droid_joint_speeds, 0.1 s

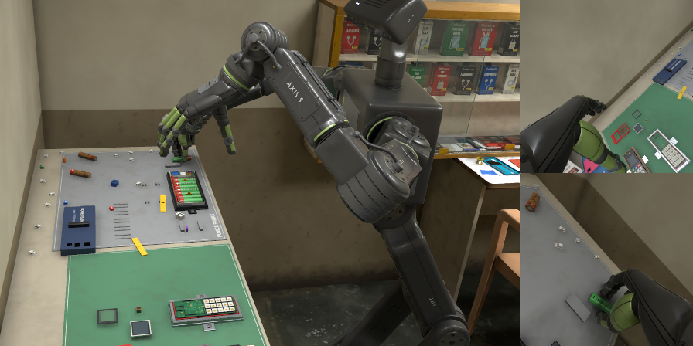R joints 67 65 -88 80 44 -69 95, 509 -530 20, -1 0 -100, 43 -90 0, 28, tips 15 26 125, 24 69 125, 7 69 126, -10 41 65, -22 39 59. L joints 112 66 -70 108 86 -97 41, 446 310 412, 0 0 -100, -100 0 0, 96, tips 15 12 123, 21 -106 124, 4 -106 125, -13 -107 122, -28 -104 102. Torso joints 472. Base. Camera 439 1315 840, -10 -90 -43, -99 7 7

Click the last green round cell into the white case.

[-0.02, -0.01, 0.00, -0.01, -0.01, 0.01, 0.02, 0.73, -0.001, 0.025, 0.000, 0.000, -0.029, 0.000, -0.005, -0.029, 0.000, 0.000, 0.000, 0.000, 0.000, 0.000, 0.000, 0.00, 0.00, 0.00, 0.00, 0.00, 0.00, 0.00, 0.00, 0.000, 0.000, 0.000, 0.000, 0.000, 0.000, 0.000, 0.000, 0.000, 0.000, 0.000, 0.000, 0.000, 0.000, 0.000, 0.000, 0.000, 0.000, 0.00]
